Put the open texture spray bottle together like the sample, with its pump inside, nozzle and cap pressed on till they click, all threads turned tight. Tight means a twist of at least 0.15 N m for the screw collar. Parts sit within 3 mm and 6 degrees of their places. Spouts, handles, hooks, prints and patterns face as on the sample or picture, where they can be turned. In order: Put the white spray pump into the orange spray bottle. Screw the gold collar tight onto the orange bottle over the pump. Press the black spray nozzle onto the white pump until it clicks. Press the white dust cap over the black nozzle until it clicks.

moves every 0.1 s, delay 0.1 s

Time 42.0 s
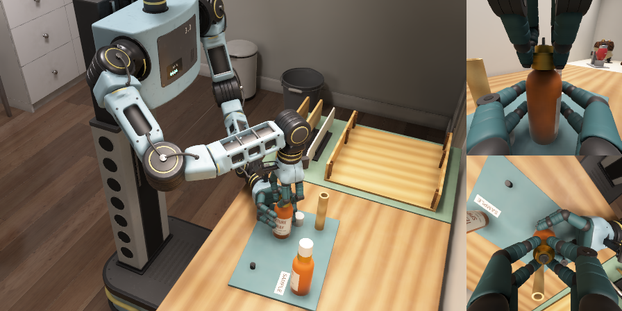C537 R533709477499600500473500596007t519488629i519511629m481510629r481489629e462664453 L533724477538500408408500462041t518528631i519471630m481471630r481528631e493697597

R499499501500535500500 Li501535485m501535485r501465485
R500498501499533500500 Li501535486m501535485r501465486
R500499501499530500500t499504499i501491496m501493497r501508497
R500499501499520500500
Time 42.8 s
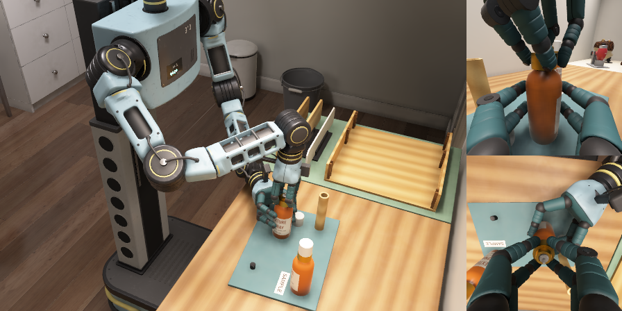C537 R533709477499600500534501594008t519487630i519511630m481510629r481489629e462667455 L533724477538500408408500462041t518528631i519471630m481471630r481528631e493697597

Rt500507497i500489495m500490495r500511495
R499498501500499500500t500502500i500496499m500497499r500504499
R499498501500498500500t500498500i500501500m500502500r500499500
R499498501500496500500t500496500i500503500m500504500r500496500
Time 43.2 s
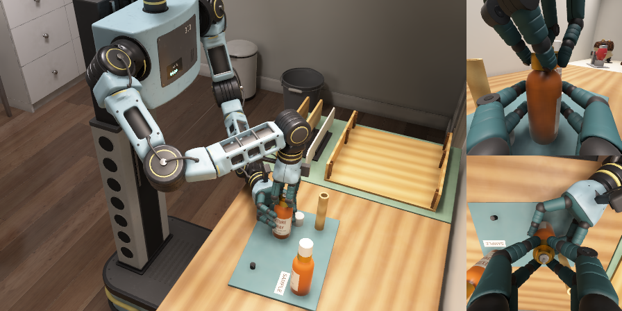C537 R533709477499600500533500594009t519487630i519512630m481510629r481488630e462667455 L533724477538500408408500462041t518528631i519471630m481471630r481528631e493697597

R500499501500492500500i500503500
R500499501500484500500t499497500
R499499501500474500500m500502500
R499499501501462499500m500501500
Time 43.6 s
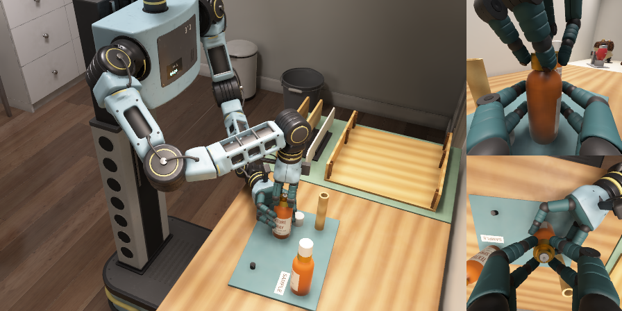C537 R533709477499600500520500598017t519483630i519516630m481513629r481485629e462666455 L533724477538500408408500462041t518528631i519471630m481471630r481528631e493697597

R498498501501453499500i500500499
R498498500500447500500
R499499501500447500500t500501500
R500499501500453500500
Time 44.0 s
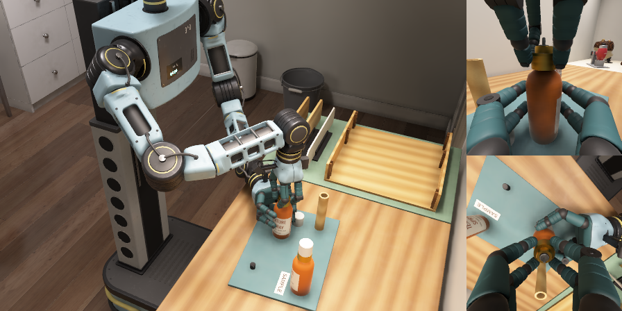C537 R533708477500600500464500593018t518483630i519516630m481514629r481485629e461663452 L533724477538500408408500462041t518528631i519471630m481471630r481528631e493697597

R499499501500462500500
R499499500500476500500
Ri500499500
hold
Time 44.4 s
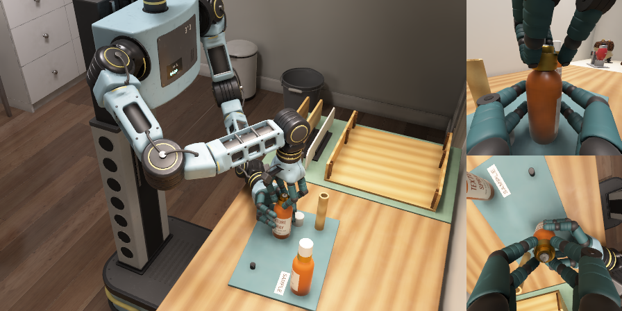C537 R533708477500600500428500570017t518483630i519516629m481514629r481485629e462661451 L533724477538500408408500462041t518528631i519471630m481471630r481528631e493697597

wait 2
R499499501500501500500t500502501i500499501m500505502r500501501
hold
R499499501500502500500t500503501i500498501
R500500501500503500500t500503500i500497501r500503501
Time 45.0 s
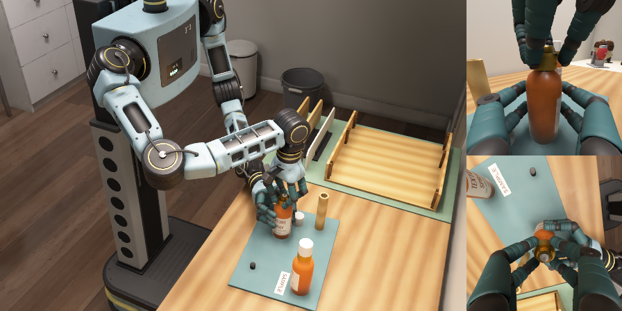C537 R533708477499600500428500569015t518485631i519516630m481517630r481485630e462661451 L533724477538500408408500462041t518528631i519471630m481471630r481528631e493697597

R500500501500504500500t501500500i500501500m500500501r500499500
R500500501500508500500t500504498i500494498m500493498r500506498
R499499502500520500500t500507497i500489496m500487496r500510496
R499499502500534500500t500504498i500493497m500492497r500507497
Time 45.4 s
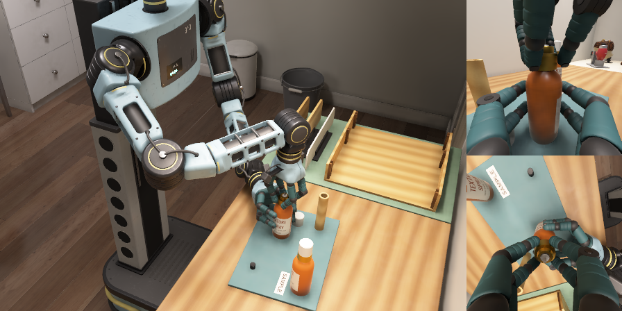C537 R533708477499600500432499573012t519486631i519515631m481518631r481486630e462661451 L533724477538500408408500462041t518528631i519471630m481471630r481528631e493697597

R499499501499548500500t500504499i500493497m500494498r500507497
R500499501499555500500t500505498i500492496m500493497r500509496
R500499501499552500500t500506498i500490496m500491497r500511496e500511507
R500499501500544500500t500507497i500488495m500489496r500512495
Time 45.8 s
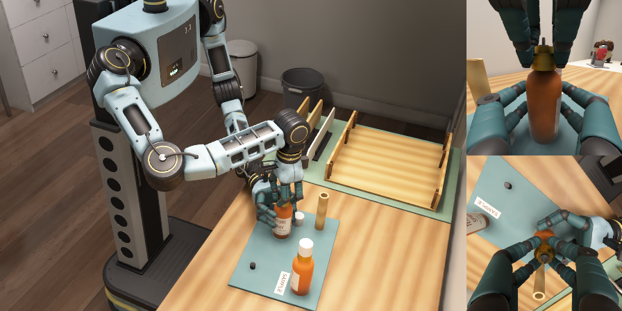C537 R533708477499600500477500597008t519489630i519512630m481514630r481489630e461663452 L533724477538500408408500462041t518528631i519471630m481471630r481528631e493697597

R499499501500538500500t500508497i500486494m500488495r500514494
R499499501499536500500t500509496i500486493m500488494r500514493
R499499501499534500500t499505498i500492496m500494497r500509496
R500499501500531500500
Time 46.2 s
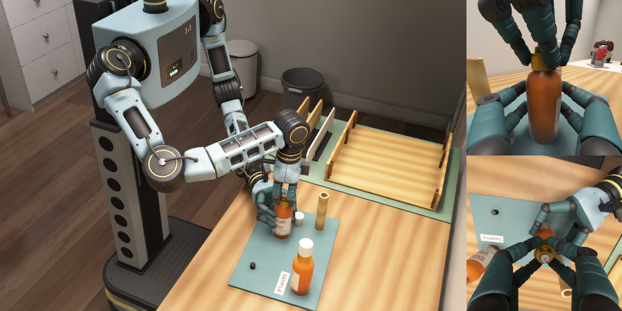C537 R533708477499600500528500596005t519490629i519511629m481513629r481490629e461666454 L533724477538500407407500462041t518528631i519471630m481471630r481528631e493697597

R500499501500521500500t499505498i500490496m500490496r500510496
Rt500507497i500488495m500488495r500512495
Rt500508497i500487494m500486494r500513494
Rt500508496i500487494
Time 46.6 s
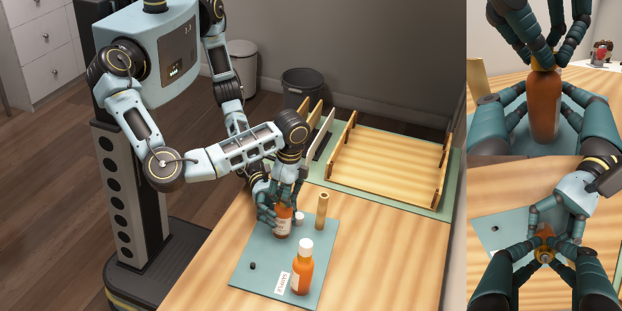C537 R533709477499600500553500585005t519489629i519510629m481513629r481490629e461668455 L533724477538500407407500462041t518528631i519471631m481471630r481528631e493697597

Rt499509496i500486493m500485494r500515493
R499499501500502500500
R499499501500509500500
R500499501500517500500
R500499501500522500500
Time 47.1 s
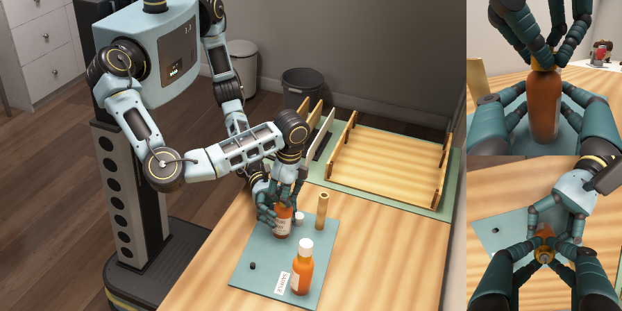C537 R533709477499600500558500581003t519491629i519510629m481512629r481491629e461668456 L533724477537500407407500463041t518528631i519471631m481471630r481528631e493697598

R500498501499522500500
R500498501499516500500
hold
hold
